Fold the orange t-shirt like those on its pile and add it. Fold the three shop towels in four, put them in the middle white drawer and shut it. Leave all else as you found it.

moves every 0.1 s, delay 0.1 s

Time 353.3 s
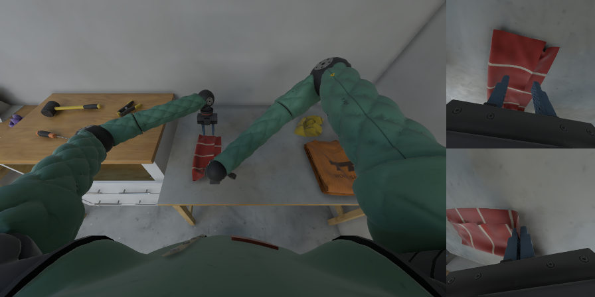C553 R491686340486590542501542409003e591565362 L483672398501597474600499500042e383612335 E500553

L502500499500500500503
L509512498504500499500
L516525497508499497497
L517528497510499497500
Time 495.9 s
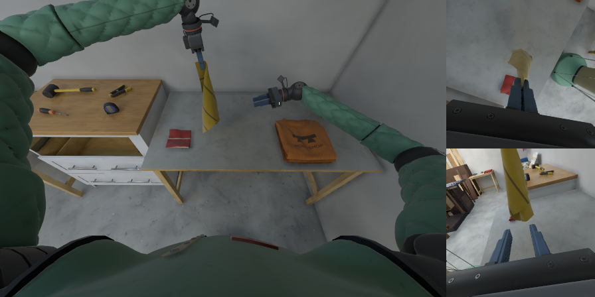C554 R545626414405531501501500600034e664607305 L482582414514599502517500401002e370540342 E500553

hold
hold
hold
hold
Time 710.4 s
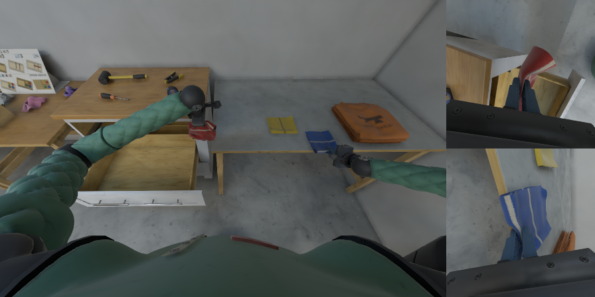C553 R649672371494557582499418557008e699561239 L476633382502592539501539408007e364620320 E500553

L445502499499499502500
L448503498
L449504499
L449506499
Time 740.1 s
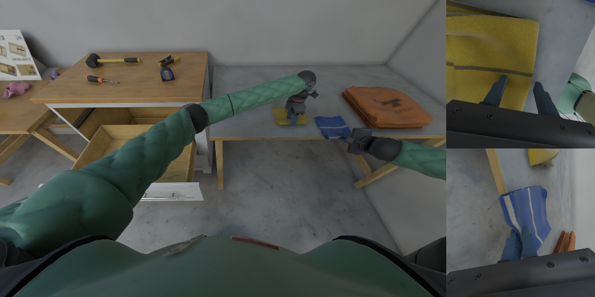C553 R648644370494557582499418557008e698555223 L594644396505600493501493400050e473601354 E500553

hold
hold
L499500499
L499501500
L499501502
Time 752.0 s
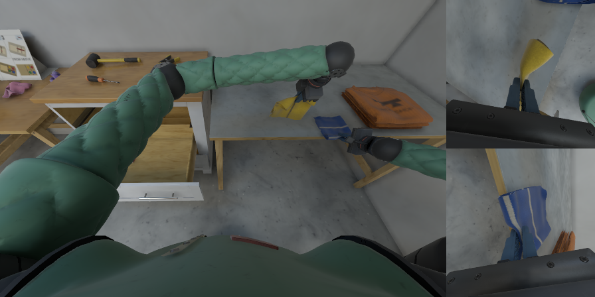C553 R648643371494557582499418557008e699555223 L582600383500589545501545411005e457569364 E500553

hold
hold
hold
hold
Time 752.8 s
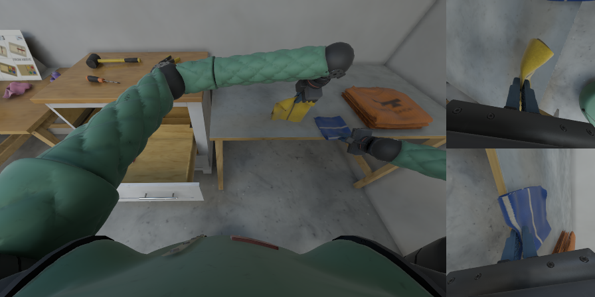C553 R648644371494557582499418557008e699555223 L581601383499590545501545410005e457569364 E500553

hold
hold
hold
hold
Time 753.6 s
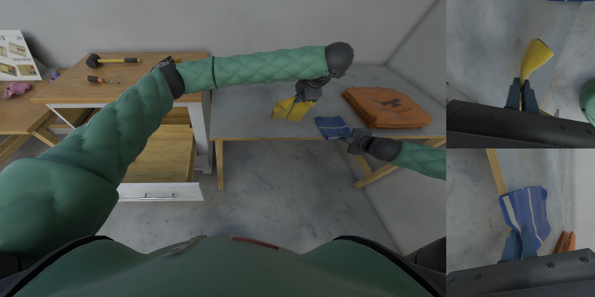C553 R648644371494557582499418557008e698555223 L581601383499590545501545410005e457569364 E500553

hold
hold
hold
hold
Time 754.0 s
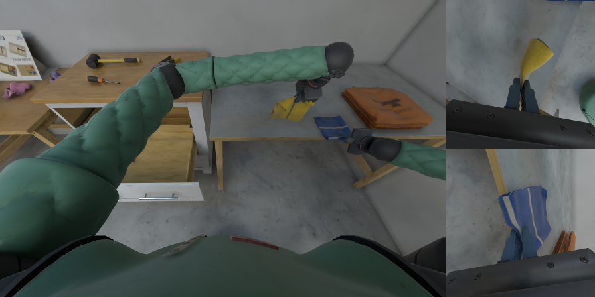C553 R648644371494557582499418557008e698555223 L581601383499590545501545410005e457569364 E500553

hold
hold
hold
hold
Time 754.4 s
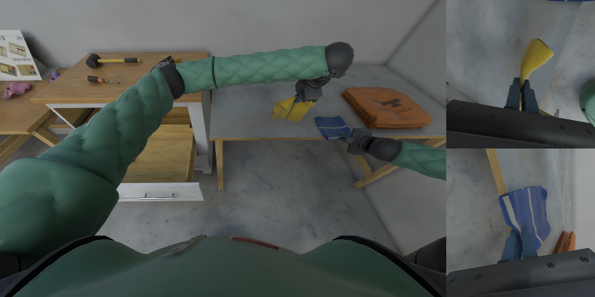C553 R648644371494557582499418557008e698555223 L581601383499590545501545410005e457569364 E500553

hold
L479499498
L459499498499500500500e465500503
L451498498e456483504
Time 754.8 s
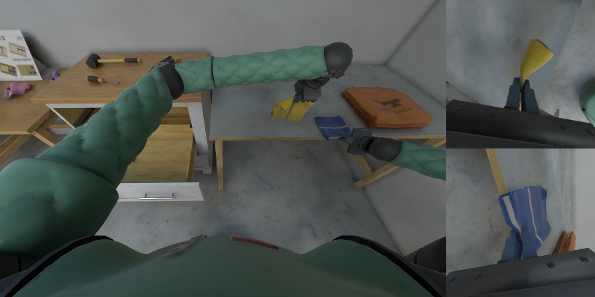C553 R648644371494557582500418557008e698555223 L578601383499589545501545411005e453570365 E500553

L451497497e457482502
L453497497499500500500e457493499
L454499498
L453499499
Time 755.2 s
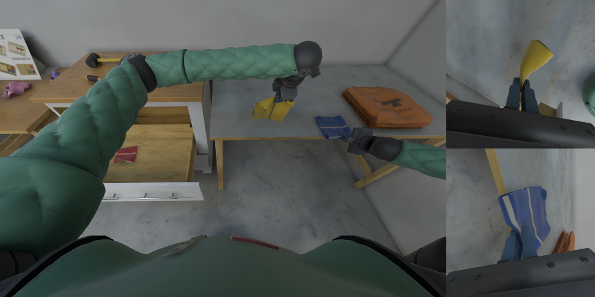C553 R649643371494557582499418557008e699554223 L558600383500590544501544410005e432564365 E500553

L451499498498500500500
L451499498
L450499498
L451498498
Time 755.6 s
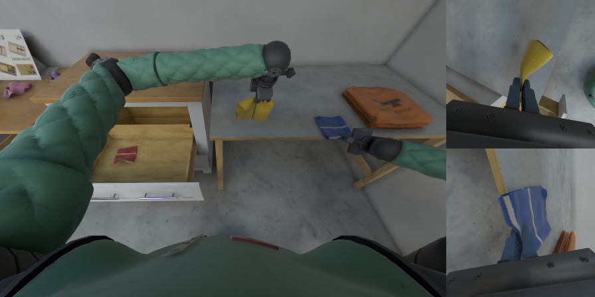C553 R649644371494557582499418557008e699555223 L537600382500591542501542409005e412565362 E500553

L452498498
L451498498499500501500e456500484
L450499499e456499482
L451499499499499500500e456500480
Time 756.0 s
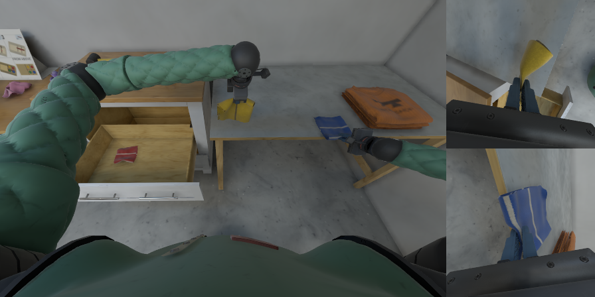C553 R649644371494557582499418557008e699555223 L516601382500591542500542409005e391566355 E500553

L450500498e458500478
L449500499
L449503499
L449504499
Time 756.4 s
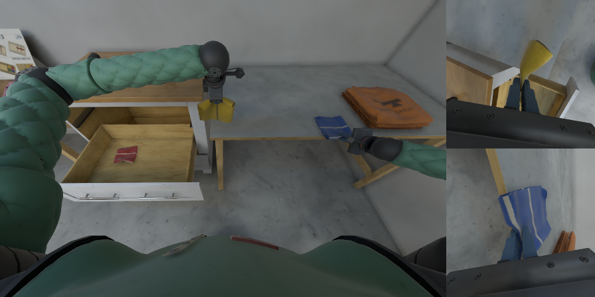C553 R649643371494557582499418557008e699554223 L495600382500591541501541409005e371565345 E500553

L448507499
L448508498
L447509499
L448510499
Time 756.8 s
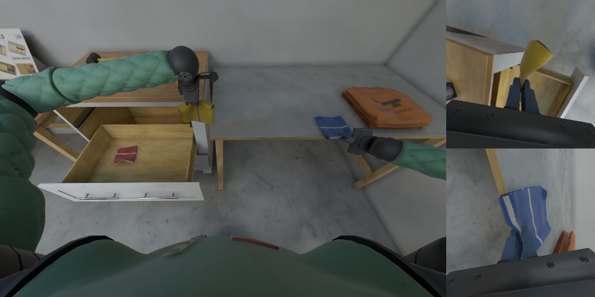C553 R650643371494557582499418557008e700554223 L473604382500591541501541409005e351567330 E500553

L449511499
L450511498
L451512498
L451514499
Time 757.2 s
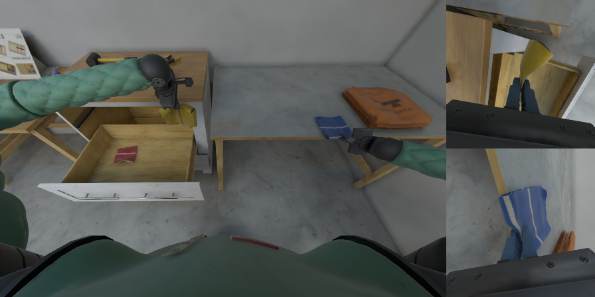C553 R650643371494557582499418557008e700555223 L452609382500591541501541409005e335568311 E500553

L451514500501500500500
L451517500
L448519501502500500500
L448522502
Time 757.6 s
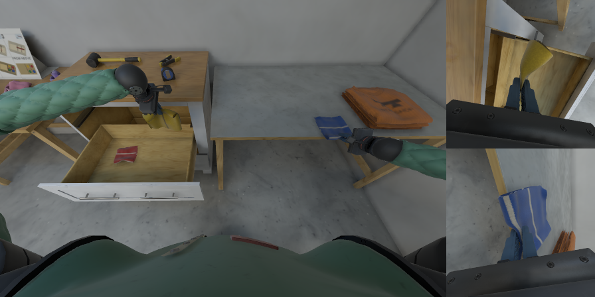C553 R650643371494557582499418557008e700555223 L431616382500591542501542409005e324569292 E500553

L450524502502500500500
L451526503e487494467
L452527504502500500500
L455526505
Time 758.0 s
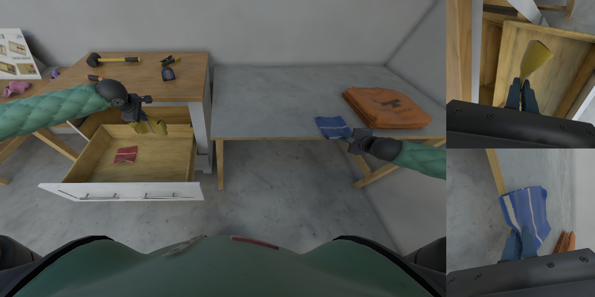C553 R650644371494557582499418557008e700555224 L409627383500590544501544410005e316567274 E500553

L458528505501500500500
L461528505502500500500
L464529506
L469528507502500501500
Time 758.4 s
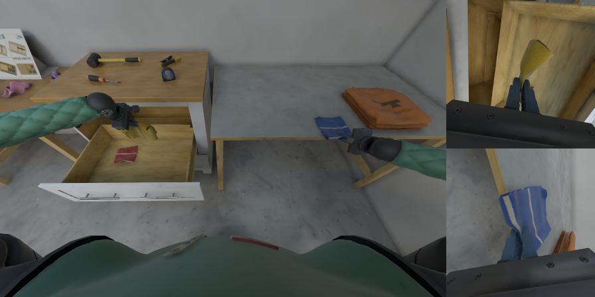C553 R650644371494557582499418557008e700555224 L390640386500589546501546411005e313567264 E500553

L473528509503500501500
L475528513504500500500
L475530517505500500500
L477531521505499500500
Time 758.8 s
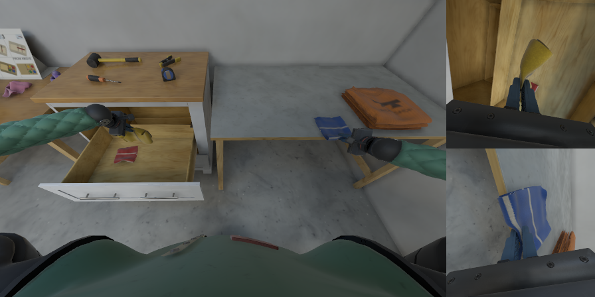C553 R650644371494557582499418557008e700555224 L378653391499587550500550413005e313569262 E500553

L479532525505499500500
L481531527505500500500
L483530528505500500500e509515523
L485529528505500500500
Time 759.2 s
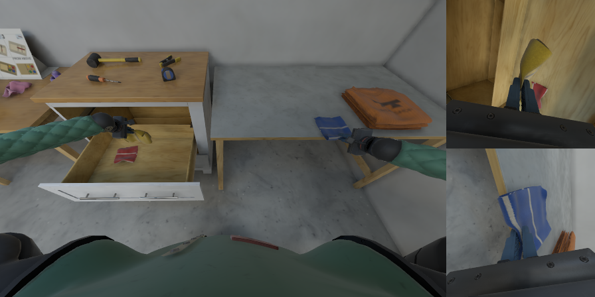C553 R650644371494557582499418557008e701555224 L369667402500583555501555417005e315574267 E500553

L488527527505500500500
L491525525505500500500
L494523524504499500500
L496522524504500501500
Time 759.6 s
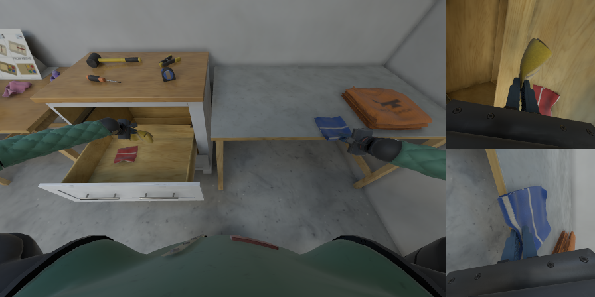C553 R650644371494557582499418557008e701555224 L363680413500579561501561421005e319581275 E500553

L497521522504500501500
L498519522504500500500
L498518522504500500500
L498517521503499500500
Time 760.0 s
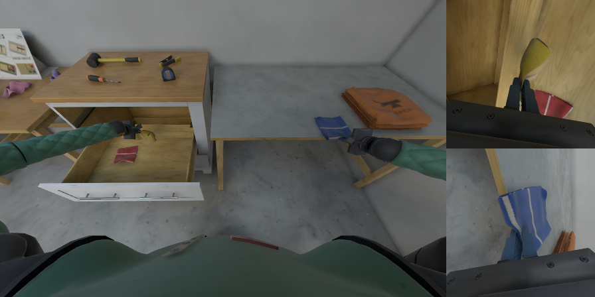C553 R650644371494557582499418557008e700555224 L361690424500576565500565424005e324589283 E500553

L498516521503499500500
L499515521504500500500
L499513519504500500500
L499507510
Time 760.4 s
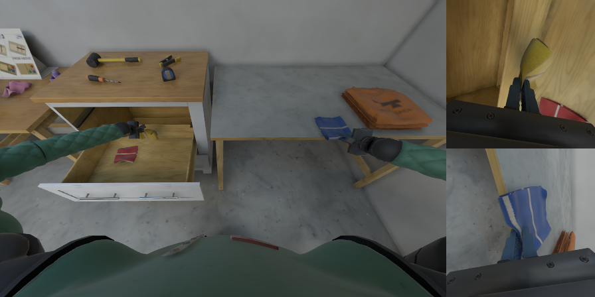C553 R650644371494557582499418557008e700555223 L361698433499573568501568427005e329596290 E500553

L500501503
hold
L500498499
hold
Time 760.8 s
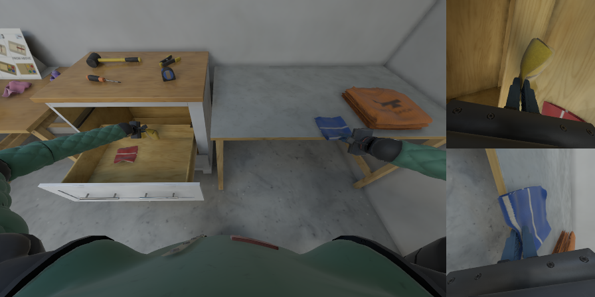C553 R650644371494557582499418557008e700555223 L361700436499572570501570428005e331598292 E500553

hold
L501499500
hold
hold
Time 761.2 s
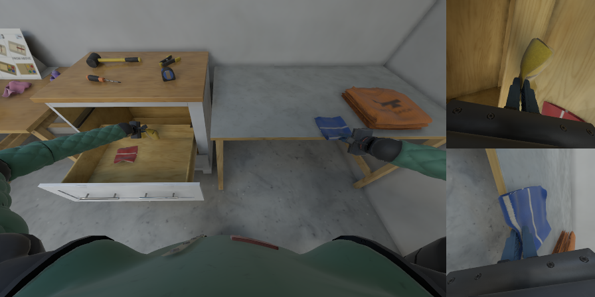C553 R650644371494557582499418557008e700555223 L361700436499572570501570428005e331598292 E500553

L500499499
hold
hold
hold
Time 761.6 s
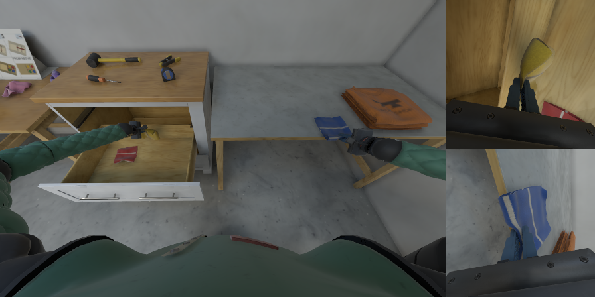C553 R650644371494557582499418557008e700555223 L361700436499572570501570428005e331598292 E500553

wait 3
L500505510501500500500
L500511520502500500500
L501514521502500500500
L499514517502500500500
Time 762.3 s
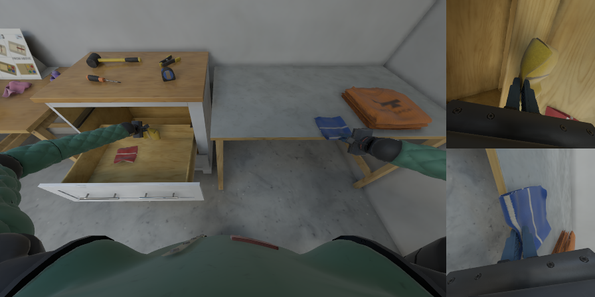C553 R650644371494557582499418557008e700555224 L361704442499571571501571429005e334601296 E500553

L499512512502500500500
L500512507
L499513502
L500514499501500500500
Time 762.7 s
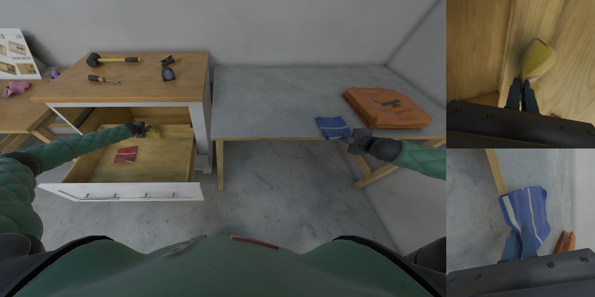C553 R650644371494557582499418557008e700555223 L361710447500570572501572430005e340605301 E500553

L500512497
L500511494
L499509491
L500509488499500500500e502504500
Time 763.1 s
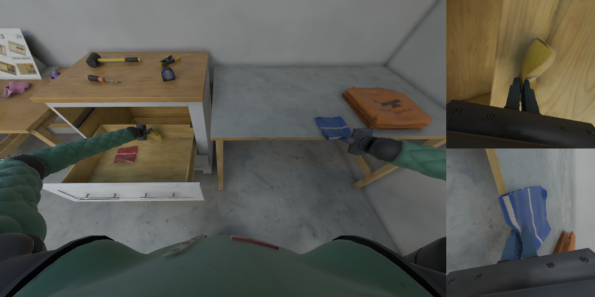C553 R650644371494557582499418557008e700555223 L361716445500569572501572431005e342610301 E500553

L500508485e499501498
L500506483499500500500e498502495
L500507481498500500500
L500507482498500500500
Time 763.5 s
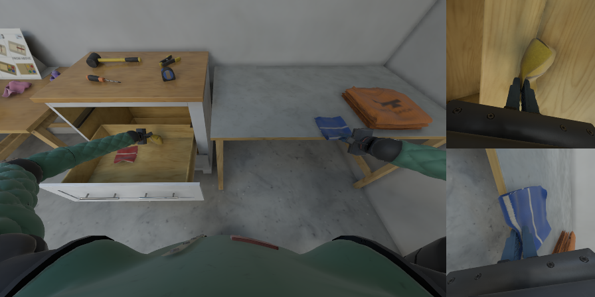C553 R650644371494557582499418557008e700555223 L361720439499571571501571429005e340611297 E500553

L501508482498500500500
L500508482498500500500
L499508482497500500500
L500510482497500500500
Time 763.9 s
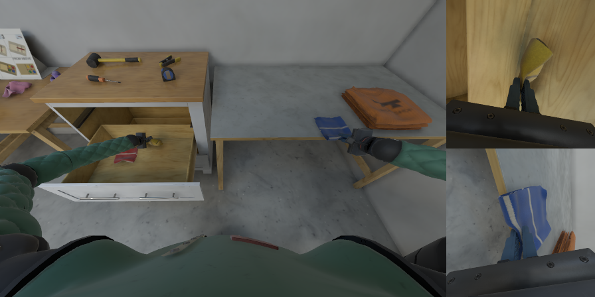C553 R650644371494557582499418557008e700555223 L361724431499573568501568427005e338611293 E500553

L501510483497500500500
L500512483496500499500
L500511484496500499500
L500510485497500500500
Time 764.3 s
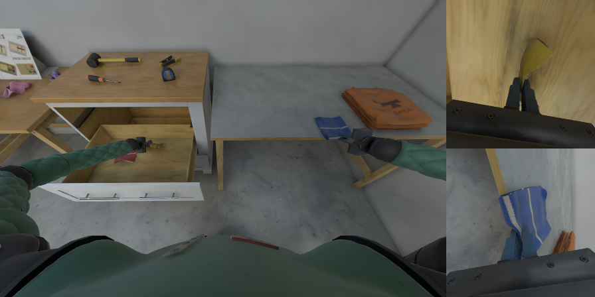C553 R650644371494557582499418557008e700555224 L361729425499577564501564423005e336611291 E500553

L500511484497500500500
L500511484497500500500
L500511484497500500500
L500511484497500500500
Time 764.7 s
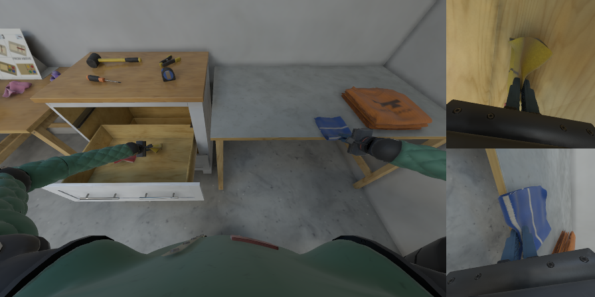C553 R650644371494557582499418557008e700555224 L361734418499580560501560420005e336611290 E500553

L500511484497500500500
L500510485497500500500
L500508486497500500500
L500507486497500500500
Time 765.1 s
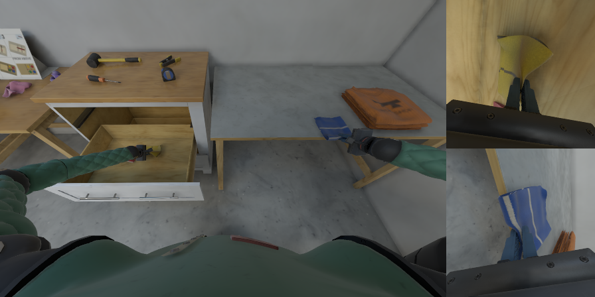C553 R650644371494557582499418557008e700555224 L361739412499582557501557418005e335611288 E500553

L500507487497500500500
L501506488497500500500
L501503492
hold
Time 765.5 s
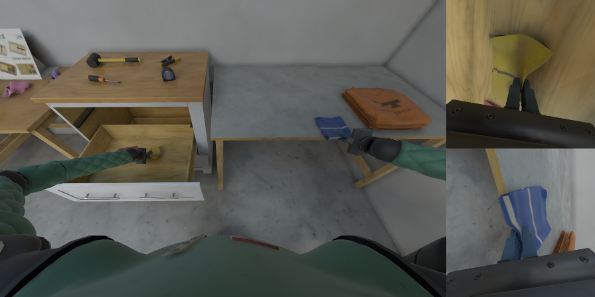C553 R650644371494557582499418557008e700555224 L361742407499585553501553415005e334611287 E500553

hold
hold
L500502497501500500500
L500505494502500500500
L500505494503500500500
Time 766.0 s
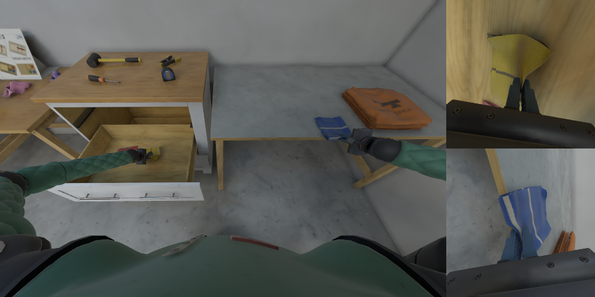C553 R650644371494557582499418557008e700555224 L361743405499584554501554416005e334611287 E500553

L499504495503500500514
L500501498502500500504
L500499501500500500511
L500496504
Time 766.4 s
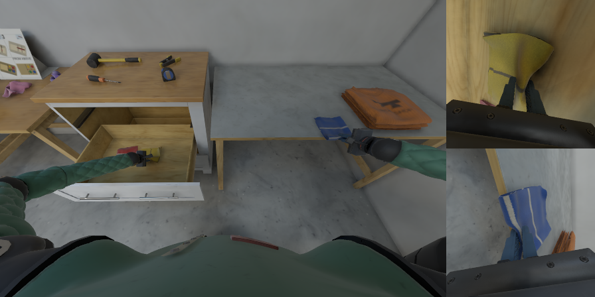C553 R650644371494557582499418557008e700555224 L361745404499583556501556417010e334614284 E500553

L500496503500500500515
L500497502
L500496501
L500495496499500500500
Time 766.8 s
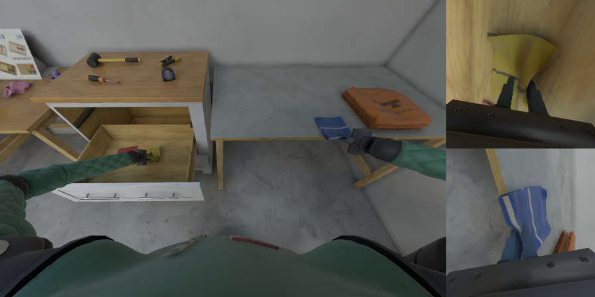C553 R650644371494557582499418557008e700555224 L361744406499583556501556417024e334614285 E500553

L500493489
L500492486498500499500
L500492485498500499505
L499492486498500500500
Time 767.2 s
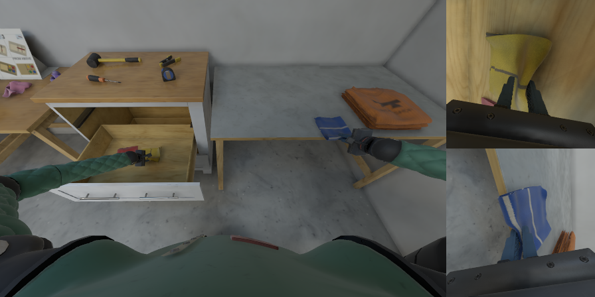C553 R650644371494557582499418557008e700555224 L361741402500584554501554416024e332611283 E500553

L500492486497500500500
L498483487497500500500
L498474487497500500500
L496468488497500500500
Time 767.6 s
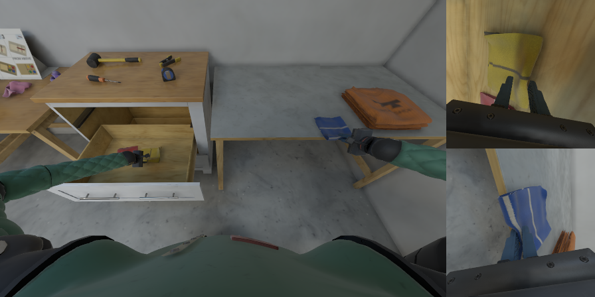C553 R650644371494557582499418557008e701555224 L361736396499586551501551414029e328606280 E500553

L497468488497500500503
L497467489497501500500e489476495
L497467489497500499505
L496467489497500499500
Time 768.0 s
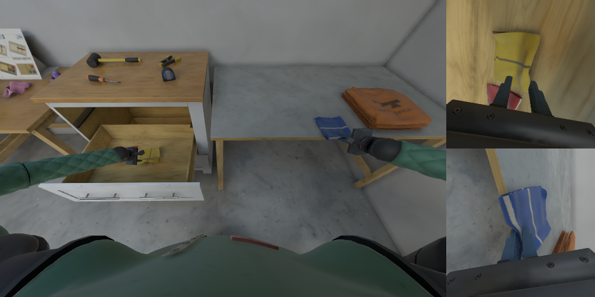C553 R650644371494557582499418557008e701555224 L360722391499588547501547412034e322595275 E500553

L497471489497500500500
L498481493
hold
hold
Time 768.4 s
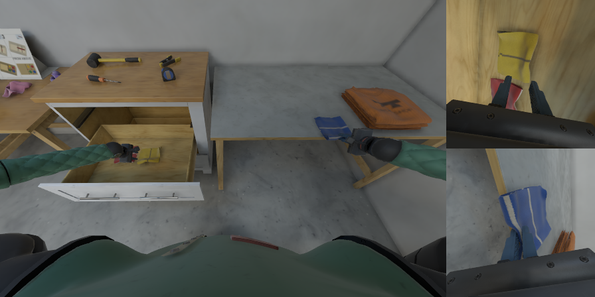C553 R650644371494557582499418557008e700555224 L358712388499590544501544410034e318587271 E500553

L500499500
hold
hold
R500496499499500500500 L500485495501500500500
R500493500497500500500 L500472491503500500505
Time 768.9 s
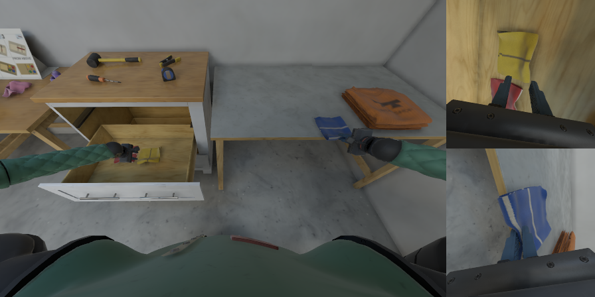C553 R650644371494557582499418557008e701555224 L359712388499590544501544410034e318587271 E500553

R500491501497500500500 L500467489504500500500
R500489502497500500500 L500467487503500500500
R500488502497500500500 L500467486503501500497
R500487503496501500500 L500469486504500499500
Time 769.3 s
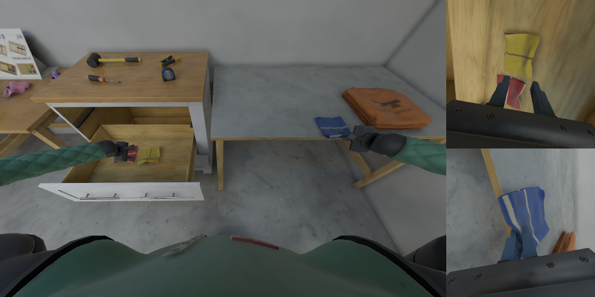C553 R650640372494561579499421561008e701554224 L358699383499588548501548412039e315580262 E500553

R500484504495501500500 L501468485504500499500
R500481505493500499500 L501466482505500500500
R500479506492500499500 L501467481506500500500
R500476507492500500500 L502467479506500500500
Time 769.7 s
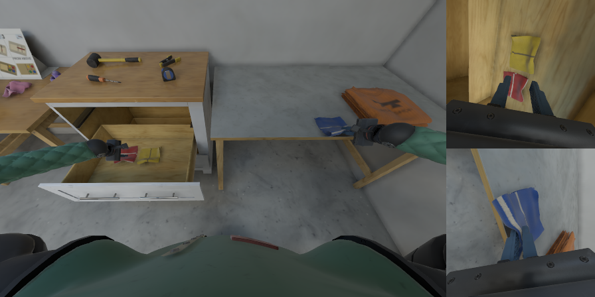C553 R650634374495567574500426567008e701553225 L359685377499584554501554416036e311571252 E500553

R500474508492500500500 L503469478506501500504
R500474508493500500500 L503474476505501500503
R500475508493500500500 L502479473506500500500
R500475508493500500500 L502483471506500500500
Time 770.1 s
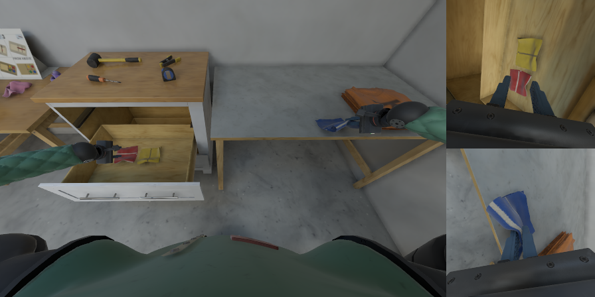C553 R650624378495575566499434575008e701553228 L360672367499580561500561420040e309561240 E500553

R499473508493500500500 L503485466507500499500
R499474508494500499500 L504487464507500499500
R499474508494501499500 L504488460507500500500e501483472
R499476507493501499500 L504491460507500500500
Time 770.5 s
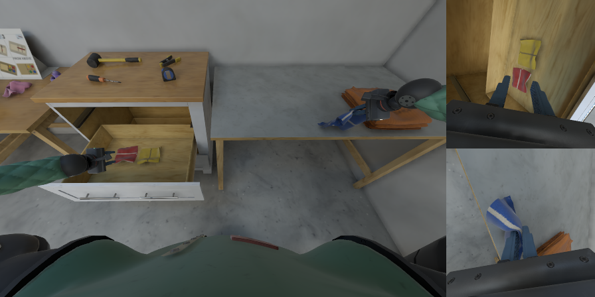C553 R650613382495581558499442582008e701554234 L361666354499573568501568427039e309552229 E500553

R498479505494500499500 L504494461507500500500
R495481504495500499500 L504499459507500500500
R489484502495501499500 L505503457507500500500
R482485501496501499500 L505507455507501500500
